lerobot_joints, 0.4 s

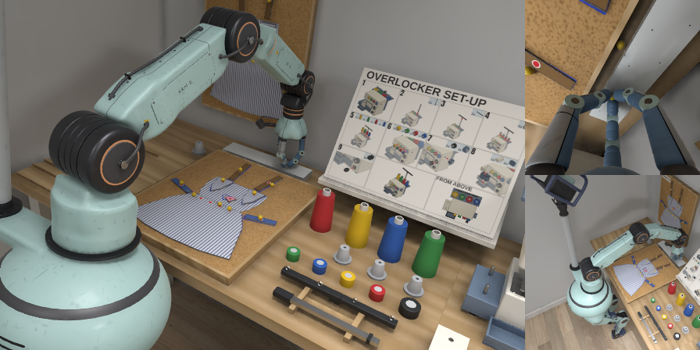R joints 6 52 65 1 56 -5, 614 -65 21, -1 0 -100, 100 -2 -1, 5, tips 0 -10 147, 9 5 146, -10 6 147. Torso joints 262. Base. Camera -525 -574 668, 78 40 -49, 50 -86 9
{"j1.pos": 5.8, "j2.pos": 51.6, "j3.pos": 64.5, "j4.pos": 1.2, "j5.pos": 55.9, "j6.pos": -5.1, "grip.pos": 4, "thumb_x.pos": 0.0, "thumb_y.pos": -10.5, "thumb_z.pos": 146.5, "index_x.pos": 8.9, "index_y.pos": 5.0, "index_z.pos": 146.2, "middle_x.pos": -9.7, "middle_y.pos": 5.8, "middle_z.pos": 147.0, "t1.pos": 261.9, "forward.pos": 0.0, "left.pos": 0.0, "turn_left.pos": 0.0}

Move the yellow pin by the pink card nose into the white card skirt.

{"j1.pos": 5.9, "j2.pos": 50.4, "j3.pos": 64.6, "j4.pos": 1.2, "j5.pos": 57.1, "j6.pos": -5.1, "grip.pos": 0, "thumb_x.pos": 0.0, "thumb_y.pos": -6.2, "thumb_z.pos": 144.4, "index_x.pos": 4.3, "index_y.pos": 2.6, "index_z.pos": 144.2, "middle_x.pos": -4.7, "middle_y.pos": 1.7, "middle_z.pos": 144.0, "t1.pos": 261.9, "forward.pos": 0.1, "left.pos": 0.0, "turn_left.pos": 0.0}
